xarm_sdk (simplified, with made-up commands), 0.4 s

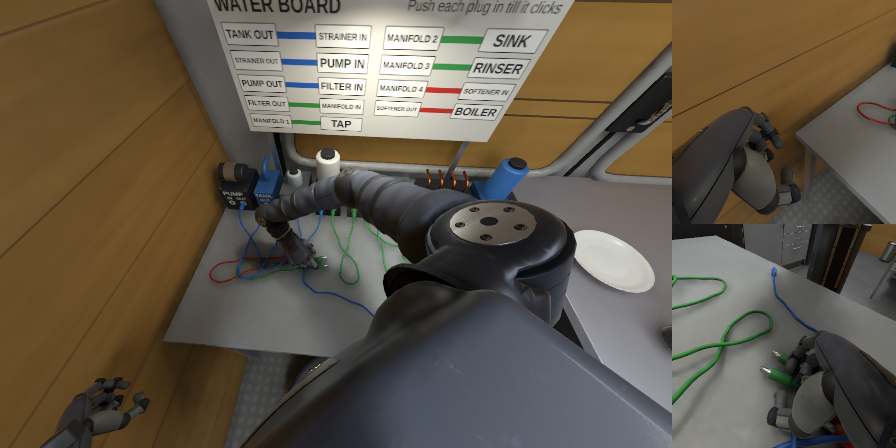R 409 -245 6, -20 -46 -87, -93 38 2, 12, tips 18 27 106, 18 66 106, 6 43 74, -10 40 66, -22 39 59. L 367 242 152, 18 -46 -87, -93 -36 0, 14, tips 17 -27 106, 17 -67 108, 7 -43 75, -10 -40 66, -22 -39 59. Base. Head -43 54. Camera 101 -49 703, 43 -40 -81, -68 -73 0
right.set_servo_cartesian([408.8, -245.4, 6.0, 179.0, -30.0, -111.6])
right.set_gripper_position(110)
right.move_thumb(17.6, 26.9, 106.4)
right.move_index(18.4, 65.6, 106.0)
right.move_middle(6.3, 43.0, 74.0)
right.move_ring(-10.0, 40.0, 66.3)
right.move_little(-21.6, 39.5, 59.5)
left.set_servo_cartesian([367.1, 242.2, 152.0, -180.0, -29.9, -68.6])
left.set_gripper_position(120)
left.move_thumb(17.2, -26.6, 106.5)
left.move_index(17.4, -67.0, 107.5)
left.move_middle(6.7, -43.4, 74.7)
left.move_ring(-9.9, -40.0, 66.2)
left.move_little(-21.6, -38.8, 59.3)
base.move(0.0, 0.0, 0.0)
head.move(-43.1, 54.3)

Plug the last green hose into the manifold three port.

right.set_servo_cartesian([412.7, -247.8, -4.7, 179.9, -29.9, -110.4])
right.set_gripper_position(54)
right.move_thumb(17.6, 31.9, 106.4)
right.move_index(17.3, 63.6, 107.9)
right.move_middle(6.3, 43.1, 74.1)
right.move_ring(-10.1, 39.9, 66.2)
right.move_little(-21.6, 39.6, 59.2)
left.set_servo_cartesian([368.6, 242.3, 152.0, -180.1, -29.9, -68.6])
left.set_gripper_position(122)
left.move_thumb(17.2, -26.7, 106.5)
left.move_index(17.2, -66.2, 107.5)
left.move_middle(6.7, -43.4, 74.8)
left.move_ring(-9.9, -40.4, 66.1)
left.move_little(-21.2, -38.8, 58.9)
base.move(0.1, 0.0, 0.0)
head.move(-43.0, 54.3)
